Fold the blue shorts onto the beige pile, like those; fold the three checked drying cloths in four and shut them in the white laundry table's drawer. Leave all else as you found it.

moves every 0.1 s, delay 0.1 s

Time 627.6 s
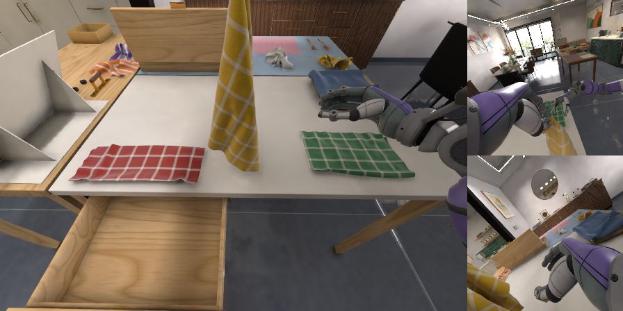C550 R548557335410531532534500594042t515519624i521576625m504576625r488577621e604580235 L499496344518593468403510477000t516457622i522444626m504446624r487449622e457490294 E500550

Ri500501500 Le507499498
Ri500501500
hold
hold
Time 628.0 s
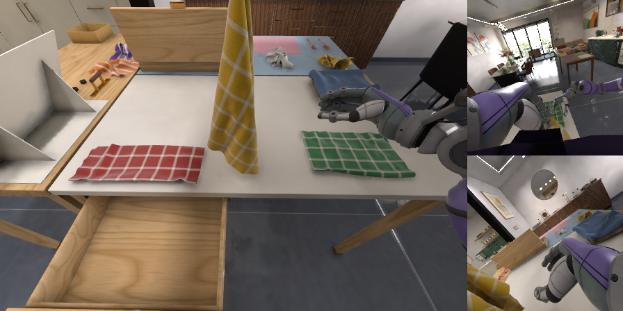C550 R548557335410531532534500594042t515518624i521576625m504575625r488577621e603581234 L499496344517593469403511479000t516457622i522444626m504446624r487449622e461489293 E500550

hold
hold
hold
hold
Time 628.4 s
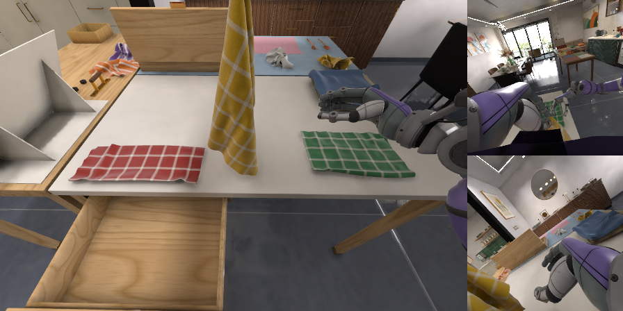C550 R548557335410531532534500594042t515518624i521576625m504575625r488577621e603581234 L499496344517593469403511479000t516457622i522444626m504446624r487449622e461489293 E500550

hold
hold
hold
hold
